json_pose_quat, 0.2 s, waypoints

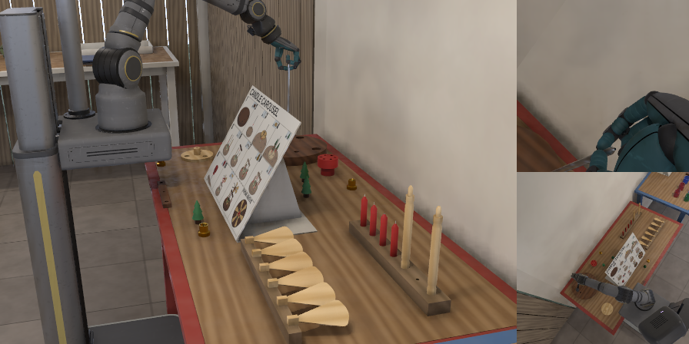R 573 161 267, 3 -2 -100, 100 0 3, 0, tips 15 33 90, 16 47 91, 6 37 53. Base. Camera 45 -1600 594, 22 92 -34, 97 -24 -2
{"arm": {"position": [0.573, 0.161, 0.267], "rotation": [0.018, 0.708, 0.706, 0.002], "gripper": 0.000, "thumb": [0.015, 0.033, 0.090], "index": [0.016, 0.047, 0.091], "middle": [0.006, 0.037, 0.053]}, "base": [0.000, 0.000, 0.000]}

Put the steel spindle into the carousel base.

{"arm": {"position": [0.574, 0.160, 0.263], "thumb": [0.017, 0.046, 0.081], "index": [0.018, 0.035, 0.083]}}
